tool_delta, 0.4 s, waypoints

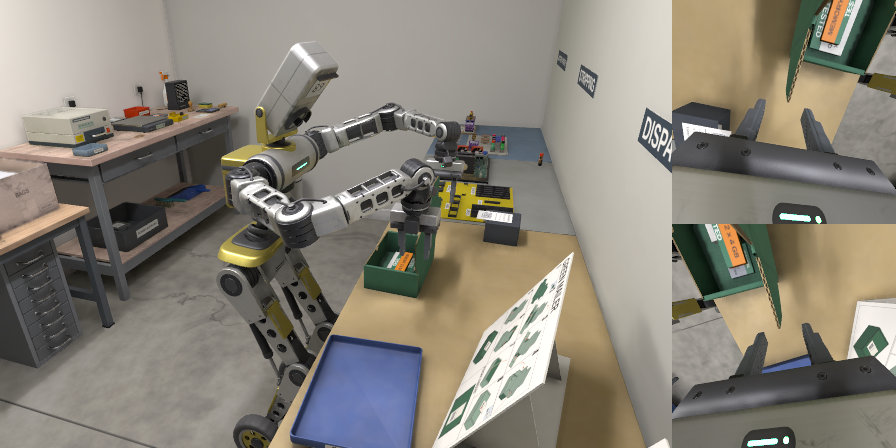R 184 535 991, 4 99 9, 93 0 -38, 49. L 328 535 1350, -3 99 -10, -93 1 38, 50. Base. Camera 1538, -1 42 91, 100 2 0

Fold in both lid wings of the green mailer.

R533500504500500499460 L532499504500500501460 B500500500
